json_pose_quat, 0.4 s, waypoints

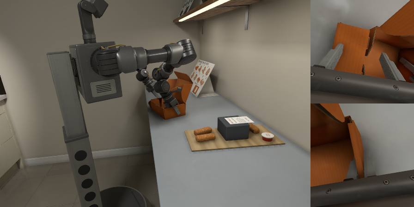R 499 -105 31, 47 -4 -88, -9 -100 0, 8. L 513 141 80, 46 -39 -79, -8 -91 41, 82. Base. Camera -139 -1092 490, 42 85 -31, 88 -46 -8
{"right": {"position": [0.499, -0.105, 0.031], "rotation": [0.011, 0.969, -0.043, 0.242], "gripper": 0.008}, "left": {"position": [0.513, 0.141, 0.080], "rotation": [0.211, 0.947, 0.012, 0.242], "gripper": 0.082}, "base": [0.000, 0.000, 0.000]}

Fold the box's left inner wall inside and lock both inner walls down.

{"right": {"position": [0.499, -0.104, 0.020], "rotation": [0.012, 0.964, -0.044, 0.260], "gripper": 0.000}, "left": {"position": [0.517, 0.202, 0.119], "rotation": [0.233, 0.942, 0.023, 0.241], "gripper": 0.058}}
